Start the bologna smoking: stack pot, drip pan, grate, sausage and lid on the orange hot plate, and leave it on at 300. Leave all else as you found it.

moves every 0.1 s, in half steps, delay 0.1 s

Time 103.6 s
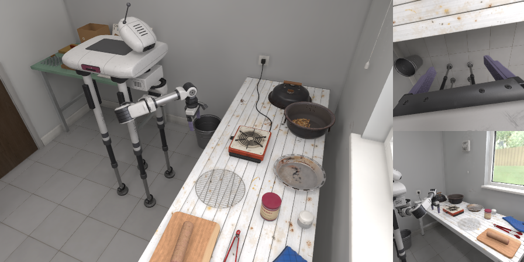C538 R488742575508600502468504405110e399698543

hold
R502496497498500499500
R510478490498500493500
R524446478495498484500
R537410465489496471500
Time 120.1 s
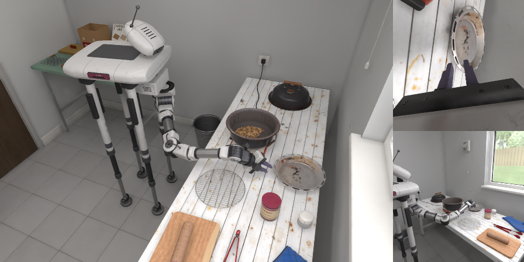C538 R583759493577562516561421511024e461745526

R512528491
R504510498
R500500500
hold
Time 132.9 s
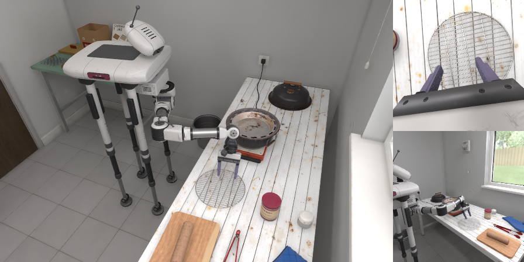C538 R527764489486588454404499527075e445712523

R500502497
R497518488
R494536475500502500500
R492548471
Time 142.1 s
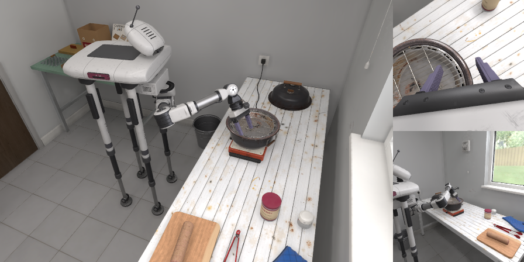C538 R553727528534584457427495432075e449696527

R448508401494524498500
R448510401494522498500
R447512403494522498500
R445514404494522498500
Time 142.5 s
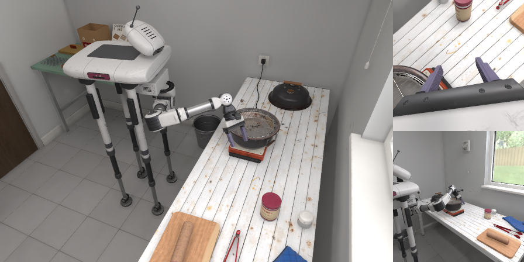C538 R542729506527581449416494446075e438699526

R445514404494522498500
R445516404494522498500
R444518406494524498500
R443518407494524498500
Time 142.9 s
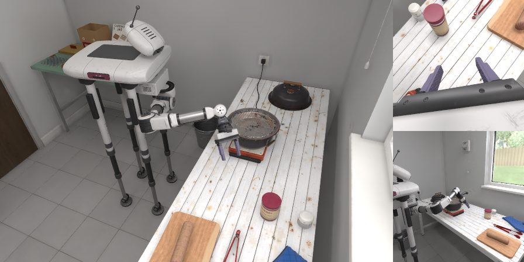C538 R530732485519579441408494462075e429702526

R443520407494522498500
R443522407494522498500
R442524409494522498500
R439524409494522498500
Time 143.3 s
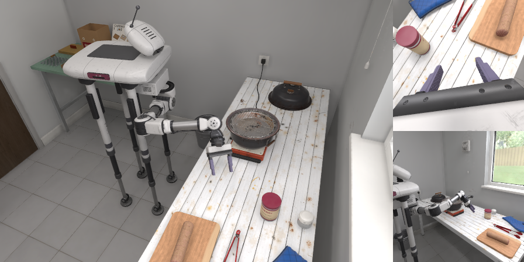C538 R517737465510576436403494478075e425705526

R438524411492522497500
R438526414492522497500
R438528414494524498500
R437528415494524498500
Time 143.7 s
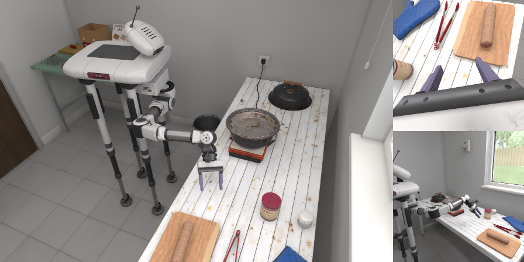C538 R503743446500573432400496496075e423710525

R436528417494522498500
R436528417494522498500
R434530418494522498500
R435530421494522498500
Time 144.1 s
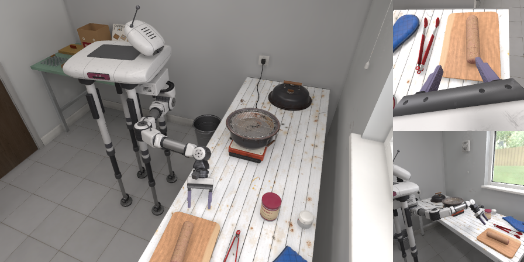C538 R489750427489571430401497513075e424714524

R435526427494520498500
R446520443494516498500
R461514459496512499500
R480506480
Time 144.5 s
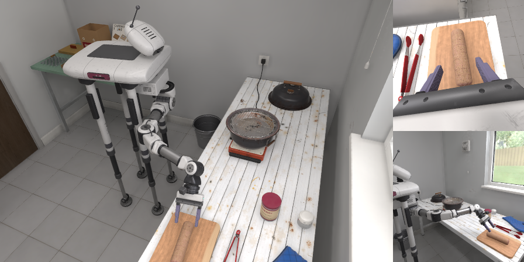C538 R477754414481568429403499525075e428718523

R495500494498502499500
hold
hold
R499514484500502500500
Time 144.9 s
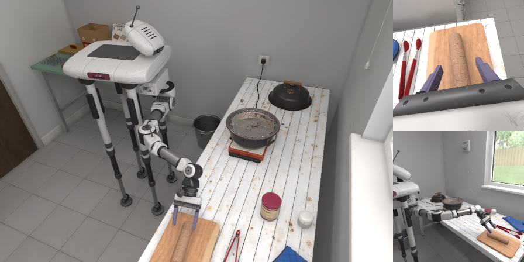C538 R476754413481568429404500526075e428718523

R498528470
R497542465
R493548467
R492546471
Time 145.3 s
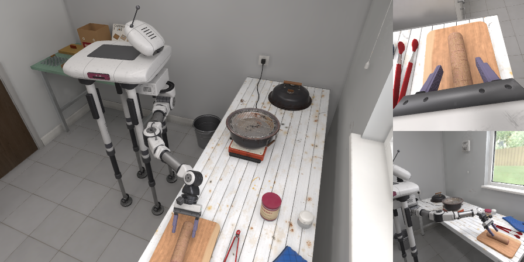C538 R475763406480568430404500527075e436723522

R496540476500500500467
R495532481
R495526486
R497514490
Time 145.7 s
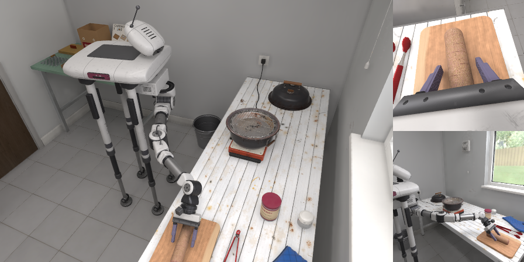C538 R474770402480568430404500527072e441727522

R500504497
hold
R500502500499500502497
hold
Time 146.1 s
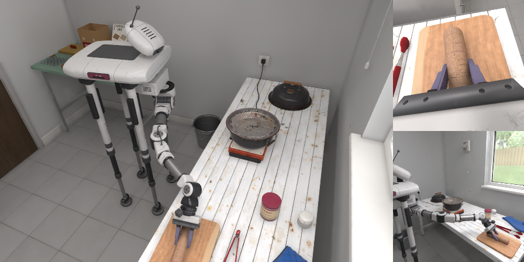C538 R474771401480568430404500527042e442727522

hold
R500482500
R503462502
R520446523500498500500
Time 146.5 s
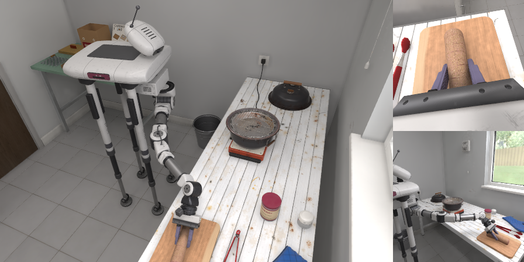C538 R474767402479568430404499527042e442725522

R537438547500494500500
R551438565500490500500
R556440574500486500500
R558444578500486500500
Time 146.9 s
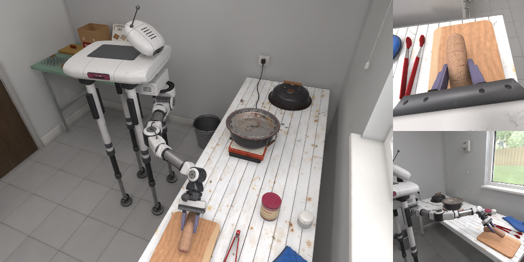C538 R484755415485568428402499520042e431718523

R558446578501486498500
R560446580501486498500
R560448582500484500500
R560452585500484500500
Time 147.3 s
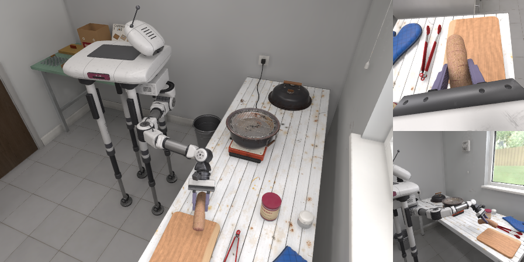C538 R497743432493568427400500509041e426712524

R560454585500486500500
R559454584500486500500
R560454585501486498500
R559458587501486498500
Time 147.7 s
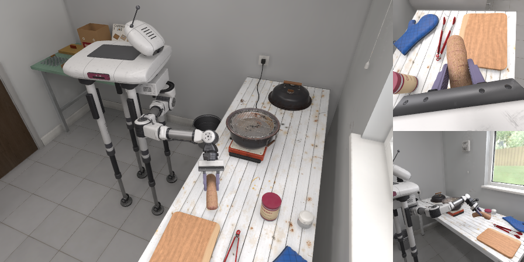C538 R510734450501568427400500499041e425706526

R559460587500484500500
R558462588500484500500
R560464590500486500500
R560464590500486500500
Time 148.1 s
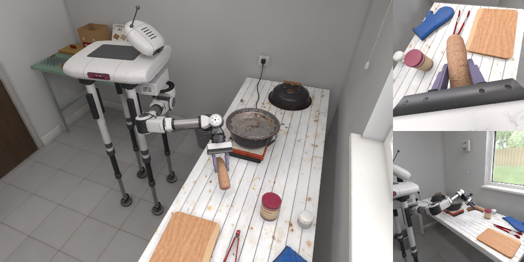C538 R522726470509568427401500487041e429701526

R557466590500486500500
R556468591500486500500
R557472593502486501500
R557474593500484500500
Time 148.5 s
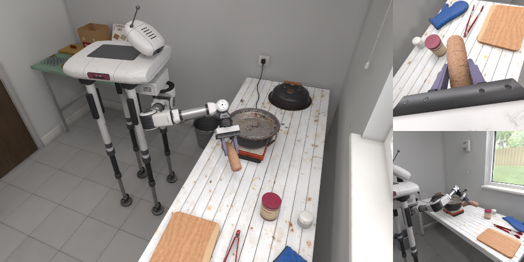C538 R535719490517568429403499477041e436696527

R556476594500484500500
R555478596501486498500
R553480597501486498500
R552482596500486500500
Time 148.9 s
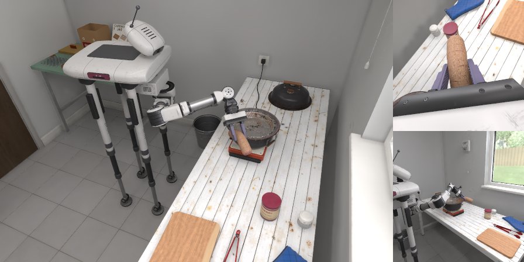C538 R547715511525568431406500466041e446692528

R552486596500486500500
R552490599500486500500
R551494601500484500500
R548498601500484500500
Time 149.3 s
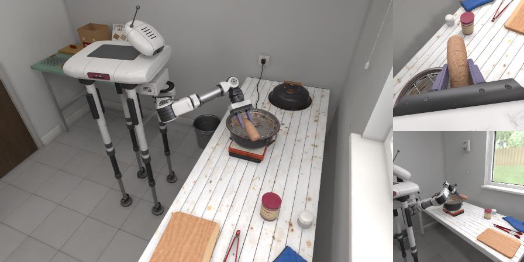C538 R558713532532568434410500455041e459688531

R547502600500486500500
R544508600500486500500
R542514596500486500500
R531516577500488500500
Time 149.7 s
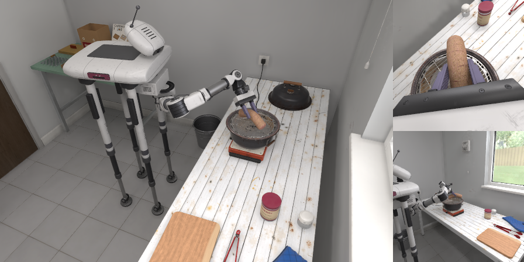C538 R568715554539568438416499446041e473686536

R521514554501490498500
R511508529
R503502510
hold
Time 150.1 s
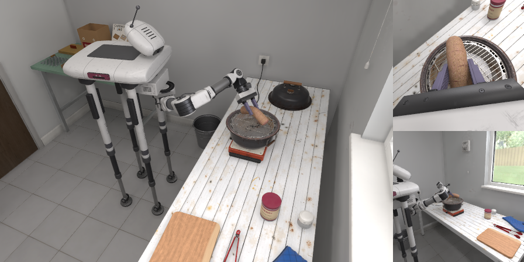C538 R571717561542568440418500443041e478686538

hold
hold
hold
hold
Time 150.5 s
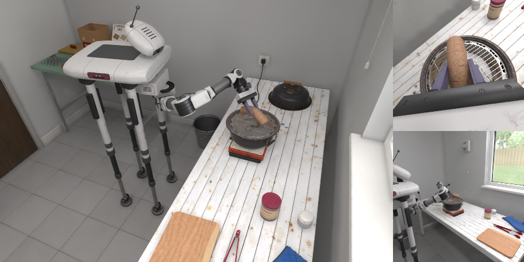C538 R571717561542568440418500443041e478686538

hold
R499514502
R500530503
R500538503
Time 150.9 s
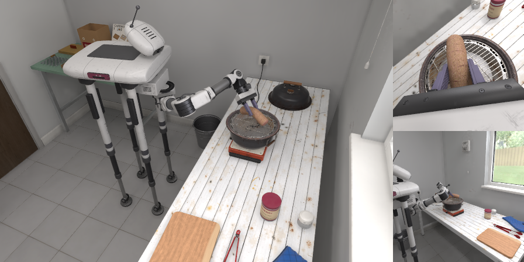C538 R571720561542568440418500443041e478688538

R499534502
R497530500
R500526500
R500524500
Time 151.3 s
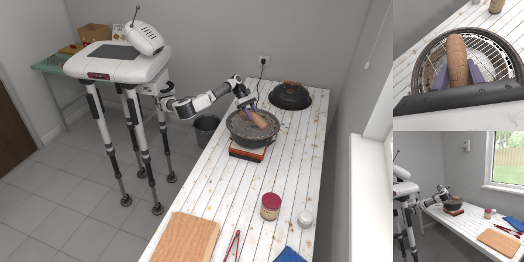C538 R571727561542568440418500443041e478690537

R500520500499500502529
R500510500
R500502500500500500500
hold
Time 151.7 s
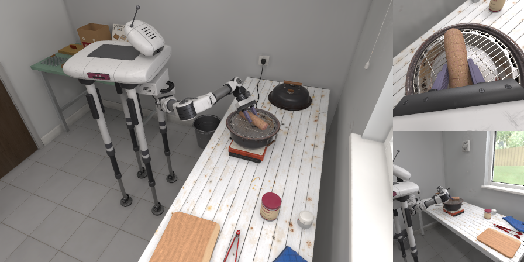C538 R571730561542568440418500443046e479691536

hold
hold
hold
hold
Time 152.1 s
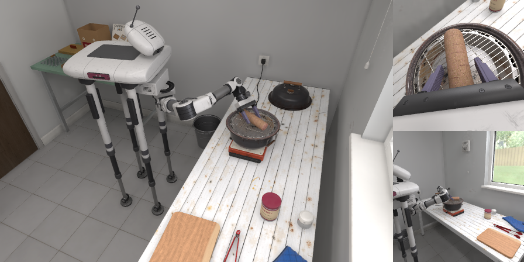C538 R571730561542568440418500443070e479691536

R495484509
R489464517
R483446525
R487440530500500500476
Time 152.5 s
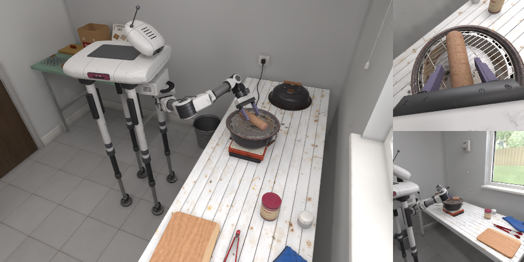C538 R569725564542568440418500443070e479690537

R513448548500498500500
R544466567502494501500
R565482576503492500500
R575492576503490500500
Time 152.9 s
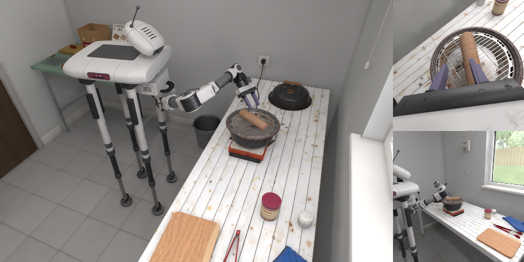C538 R577715578544569442420500440046e489684546

R579496574501490498500
R581502571501490498500
R584508568501490498500
R585514564501490498500
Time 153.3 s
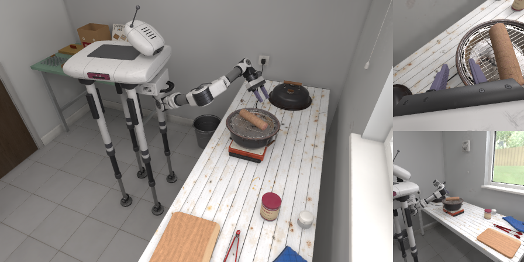C538 R594715593548569446425501434046e504685560

R584524561502488497500
R584536555502488497500
R577554545503488500500
R566566536503490500500
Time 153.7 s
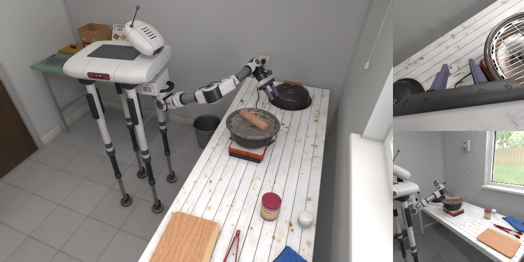C538 R612723606552570452430503428046e516691572

R547564524501492498500
R527552514501494498500
R512530504501496498500
hold
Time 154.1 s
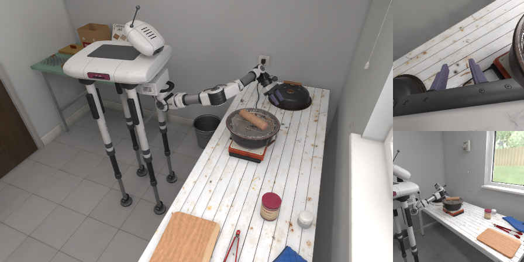C538 R619734609555570454433504426046e520697575

hold
hold
B501501501
B507504508
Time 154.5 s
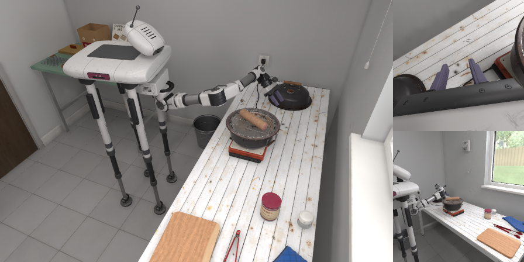C538 R619734609555570455434504425046e520697575

B519511522
B532518538
B542524550
B547528557
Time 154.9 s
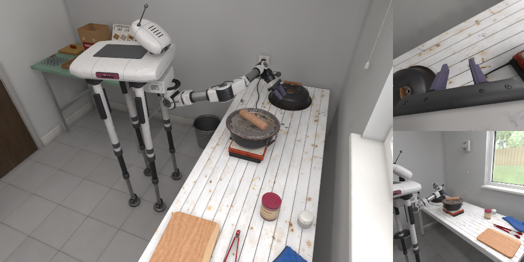C538 R634734637559570461442504419046e539697592

B549529559
B546528556
B539523548
B529517535
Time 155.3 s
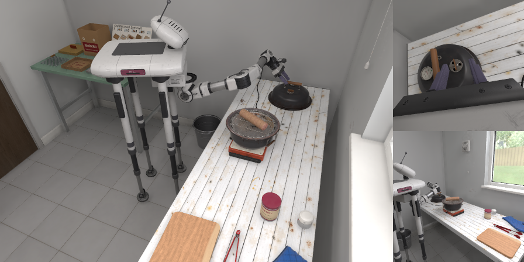C538 R651734686565570471456504410046e565697626

B516509520
hold
hold
hold
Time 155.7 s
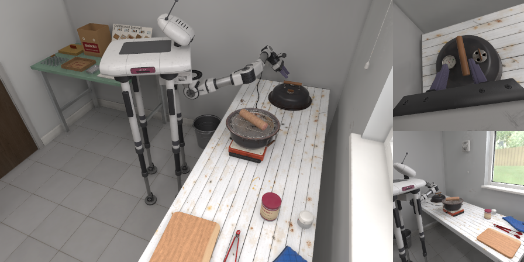C538 R653734696566570473459504409046e570697633

hold
hold
hold
hold
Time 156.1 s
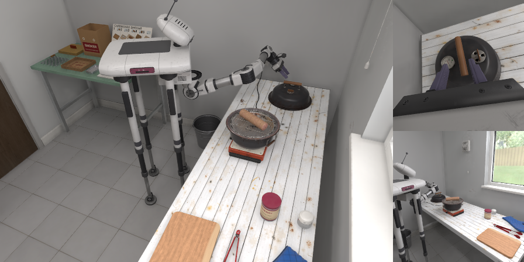C538 R653734696566570473459504409046e569697633

hold
R510514490
R520530480
R530540478
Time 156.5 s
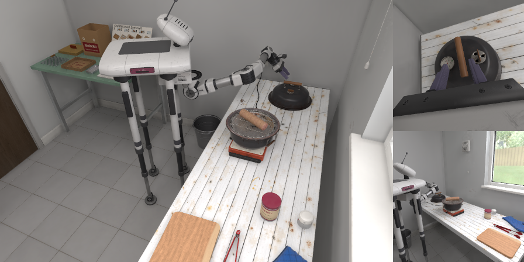C538 R656737694566570473459504409046e570699632

R535540481
R534538486
R530534488500500500460
R526528490500500500460
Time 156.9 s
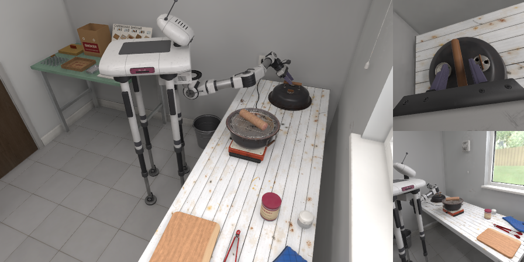C538 R663745690566570473459504409046e571704632

R520520490500500500460
R511512496500500500460
R504504498501500498470
hold
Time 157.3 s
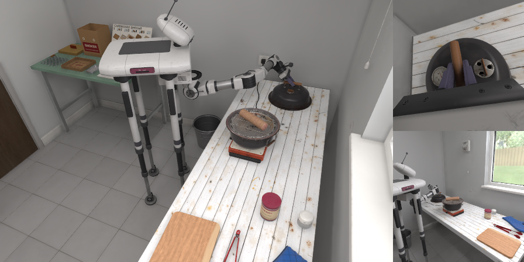C538 R666748689566570473459504409021e572706633

hold
hold
hold
hold
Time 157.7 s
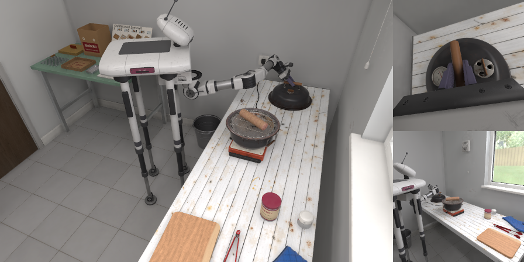C538 R666748689566570473459504409021e572706633

R500482500
R497460498
R482432484500498500500
R465414467498494499500
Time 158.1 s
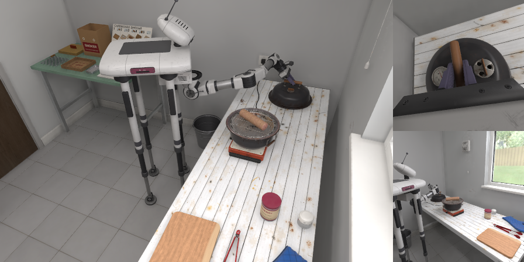C538 R665744688566571474459504409021e571704632

R452410455500492497500
R447414448501492498500
R442418445500492500500e465474422
R440420443498492499500e465486425
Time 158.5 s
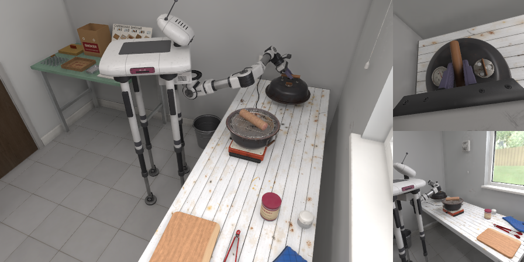C538 R653724677567571479466504406021e563694615

R440426440500492497500e458482424
R438426439500492497500e454482426
R434430438501492498500e458502430
R434432438501492498500e457506431
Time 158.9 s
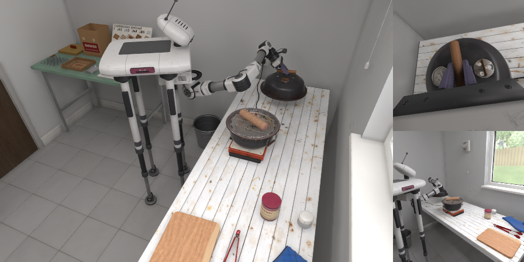C538 R639709664569570483472504404021e554692599

R434436436500490500500
R432438434498490499500
R429442432500492497500
R429446432501492498500
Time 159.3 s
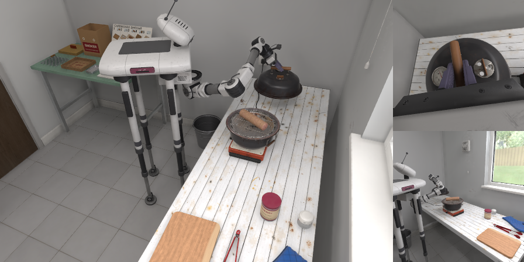C538 R625697650570570488480504402021e542691584

R427450431501492498500
R426454429500492497500e423502443
R423458427498492499500e421506446
R421462429500492500500
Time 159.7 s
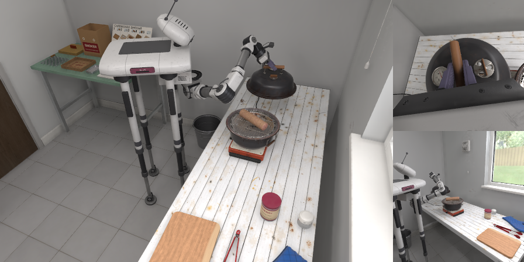C538 R608688634571570493487504401021e526692572

R421470429501492498500
R421476426501492498500
R418480423501492498500e402524457
R419486424501490498500e395526462
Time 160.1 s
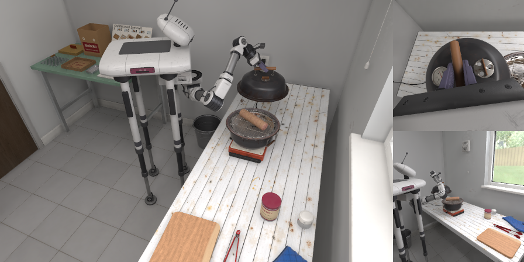C538 R591683619571571499494504400021e509699562

R417494425498490499500e411544468
R418502426500492500500e411548474
R420506427501492498500e409550480
R422510431501492498500e396544487
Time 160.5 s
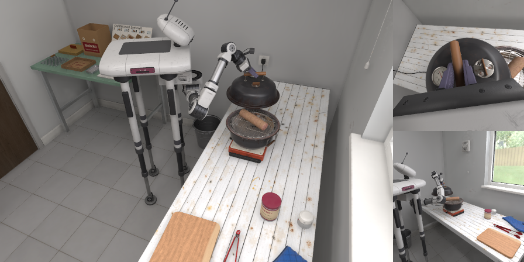C538 R574684603571570504502504400021e489709556

R436512445501494498500e412536495
R452508460500496500500
R476502479
hold
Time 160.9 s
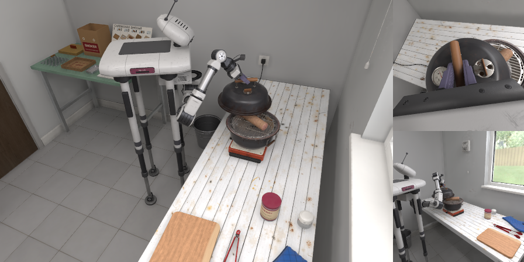C538 R563687594570571507505504400021e476715556

R498496499
hold
hold
hold
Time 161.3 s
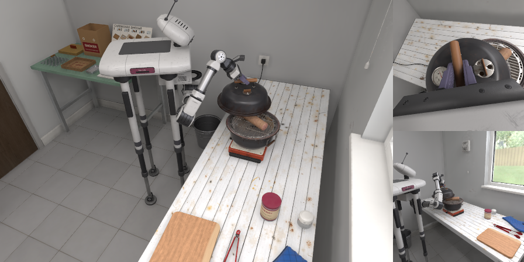C538 R563687594571571506505504400021e476715556

hold
R497494500
hold
hold
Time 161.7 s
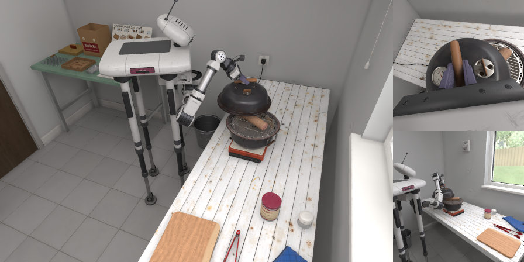C538 R563687594571571506505504400021e476715556

hold
R504496478
R513496454
R520498432
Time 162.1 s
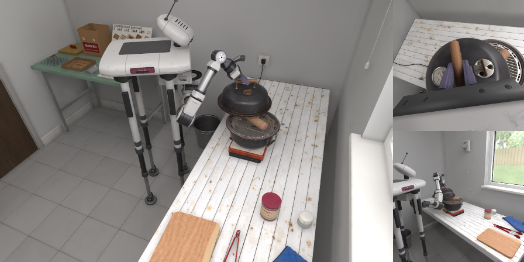C538 R565687589571571507505504400021e476716556

R524498420
R525500416
R523506419500502497500
R517520432
